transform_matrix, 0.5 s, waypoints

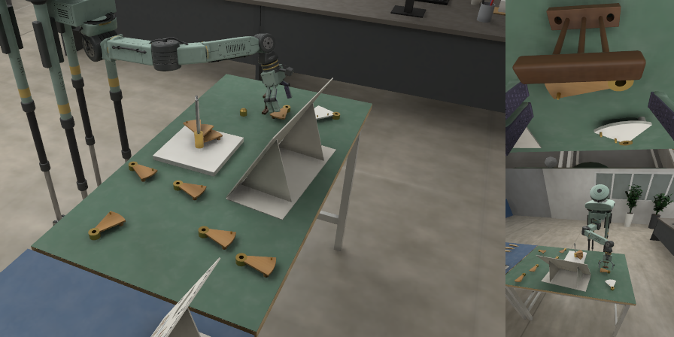R 874 262 43, 37 2 -93, -5 100 0, 120. Base. Camera 1643 -1233 947, -42 70 -58, 85 52 1
matrix: -0.929 -0.052 0.367 0.874 -0.049 0.999 0.018 0.262 -0.367 -0.002 -0.930 0.043; gripper: 0.120
base: 0.000 0.000 0.000

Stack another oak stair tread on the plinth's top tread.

matrix: -0.928 -0.049 0.371 0.875 -0.045 0.999 0.019 0.260 -0.371 0.001 -0.929 0.019
